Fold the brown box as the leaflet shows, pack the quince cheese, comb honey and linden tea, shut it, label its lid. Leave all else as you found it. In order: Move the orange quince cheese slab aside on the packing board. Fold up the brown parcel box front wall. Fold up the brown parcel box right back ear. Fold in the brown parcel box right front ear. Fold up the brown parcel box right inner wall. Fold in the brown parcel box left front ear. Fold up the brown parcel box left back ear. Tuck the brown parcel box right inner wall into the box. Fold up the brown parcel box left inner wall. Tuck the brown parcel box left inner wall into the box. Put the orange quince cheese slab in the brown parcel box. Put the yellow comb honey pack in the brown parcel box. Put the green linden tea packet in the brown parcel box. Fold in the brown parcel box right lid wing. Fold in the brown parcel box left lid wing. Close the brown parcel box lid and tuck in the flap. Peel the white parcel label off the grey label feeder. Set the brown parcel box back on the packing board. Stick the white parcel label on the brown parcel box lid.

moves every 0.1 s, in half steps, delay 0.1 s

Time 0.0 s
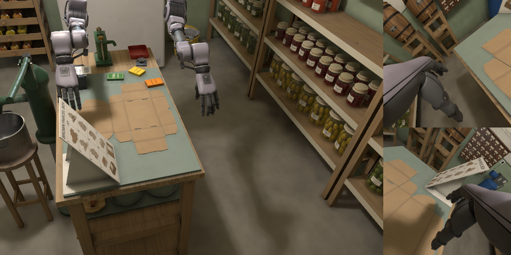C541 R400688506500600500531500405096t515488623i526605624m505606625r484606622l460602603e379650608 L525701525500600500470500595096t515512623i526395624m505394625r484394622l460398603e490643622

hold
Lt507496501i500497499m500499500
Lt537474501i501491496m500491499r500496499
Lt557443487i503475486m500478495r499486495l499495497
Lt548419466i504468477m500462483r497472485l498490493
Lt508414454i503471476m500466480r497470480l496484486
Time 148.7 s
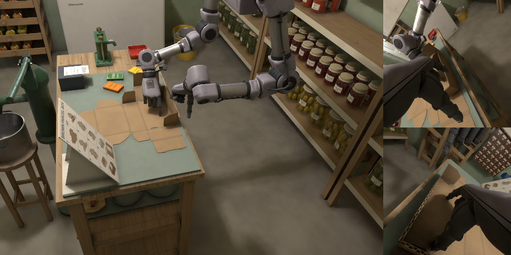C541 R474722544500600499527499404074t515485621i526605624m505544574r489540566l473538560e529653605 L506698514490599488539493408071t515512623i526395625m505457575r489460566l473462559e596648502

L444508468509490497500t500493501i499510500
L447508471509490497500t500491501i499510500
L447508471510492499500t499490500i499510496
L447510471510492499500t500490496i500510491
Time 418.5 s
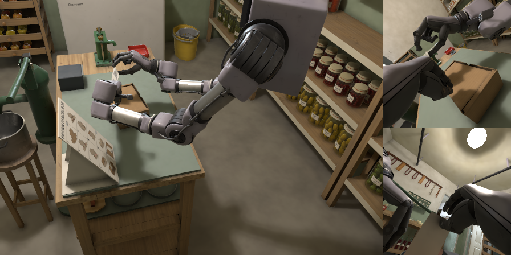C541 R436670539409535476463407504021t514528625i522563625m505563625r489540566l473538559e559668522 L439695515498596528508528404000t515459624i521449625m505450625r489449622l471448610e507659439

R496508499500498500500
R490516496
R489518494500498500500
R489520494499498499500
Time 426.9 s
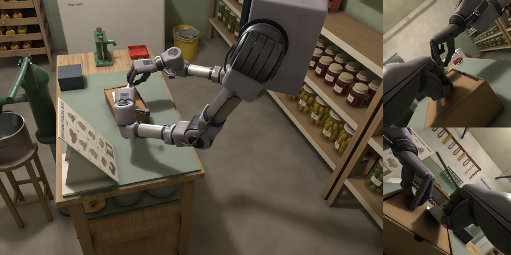C541 R448693545442581489427443462000t515537623i520548624m505545624r488543556l472540551e568668540 L450705525491584553514554417000t515454622i521447626m505451625r489453622l472452610e522665441

R501504496500490511500 L504518501496500499500
R500506494500488514500 L504506501483506497500
R500506497501490516500 L501492504470510495500
R500506497501490516500 L493484501468510495500i499507497m500501499r500496500l499497500
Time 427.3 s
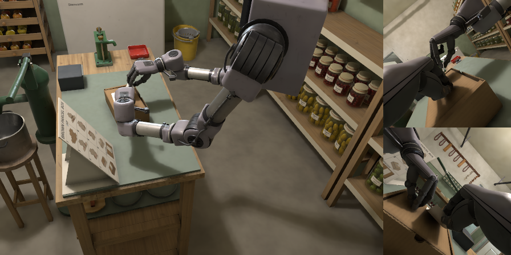C541 R448693544436576485435437458000t515537623i520548624m505545624r488543556l472540551e567668540 L450704525493588547512548413000t515455622i521448626m505450626r489453622l472452610e521664441

R503508497500490514500 L479478498473508495500t501495499m500501499l499496500
R501510499497492514500 L459482498484506498500t501493498m500501499
R504516501493496515500 L442490501494502500500t502491497i500505498
R507520501491500517500 L445498512t502492497
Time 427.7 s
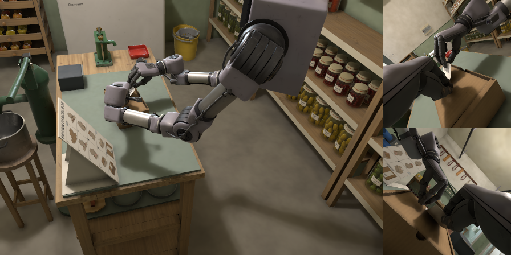C541 R448695544429568480445430455000t515537623i520548624m505545624r488543556l472540551e566668539 L444701525497594533508533406000t514458624i521450625m505451625r489449622l471448610e512660444

R508524503491502517500 L453500526t502491497i500506498
R507522504491500517500 L464502543t502493498i500505498
R508520506493500515500 L471504548t501499499i500501499m500500499
R506514503 L481504532
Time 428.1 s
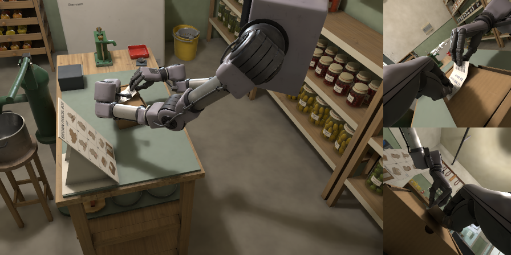C541 R449699544422557476454421460000t515537623i520548624m505545624r488543556l472540551e565668537 L435701531498594533509533406000t514457624i521450626m505451625r489449622l471448610e500652447

R501506501t502520492i499489495 Lt500499499i500501499
R500500500500500500500
Lt500498499
L501500501i500500499
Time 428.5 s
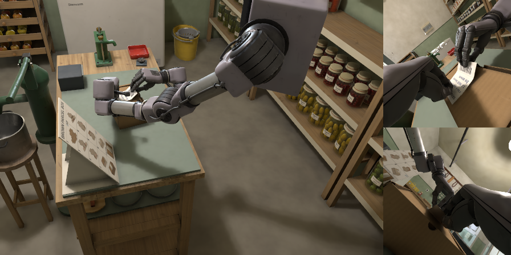C541 R450700545420555476456419461000t515537623i520548624m505545624r488543556l472540551e564668537 L433702533497594533509533406000t514459623i521451625m505450624r489449622l471448610e496647450

Li500499500
L501500501t501498499i500499500
R499500501
hold
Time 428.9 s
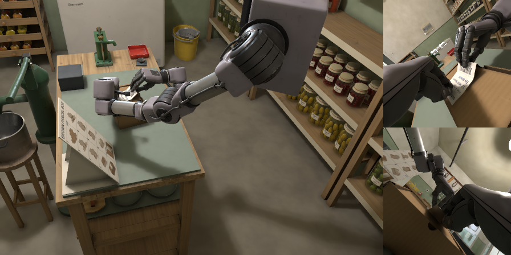C541 R450700545420555476456419461000t515537623i520548624m505545624r488543556l472540551e564668537 L433702534497594533509533406000t514460623i521451625m505451624r489449622l471448610e496648450

hold
L499500501t500498500
hold
L496504501i500498500
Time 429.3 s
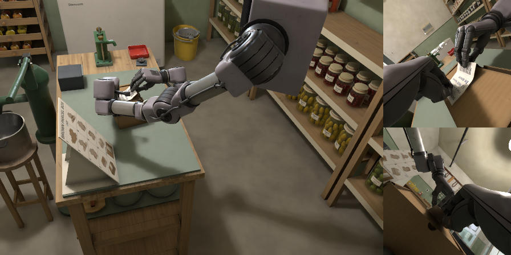C541 R449700545420555476456419461000t516537623i520548624m505545624r488543556l472540551e564668537 L433702534497594533509533406000t514460623i521451625m505451624r489449622l471448610e496647451

L489512503500502500500
L486518503t500499499
L490516501501500501500
L500516500t500496498i500501499m500502500
